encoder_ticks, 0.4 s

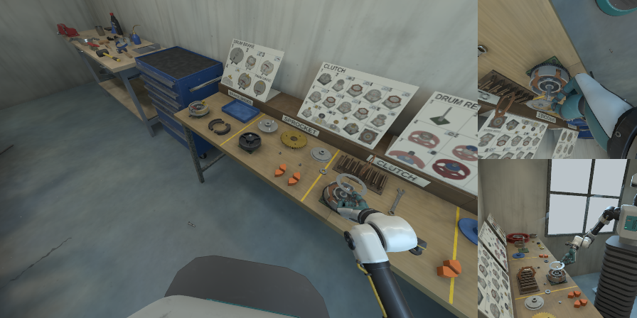R joints -17 30 126 15 -58 -140, 437 -356 121, 97 -20 -12, -6 28 -96, 0, tips 15 40 124, 17 51 126, 7 45 63, -10 42 56, -22 42 51. Torso joints 428. Base. Camera 69 7 678, 65 10 -75, 15 -99 0
1850,2393,3479,2218,1387,453,0,15,40,124,17,51,126,7,45,63,-10,42,56,-22,42,51,428,0,0,2048

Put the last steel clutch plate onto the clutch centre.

1802,2372,3428,2178,1492,296,0,18,60,116,20,30,116,7,45,63,-11,42,56,-21,42,50,428,0,0,2048
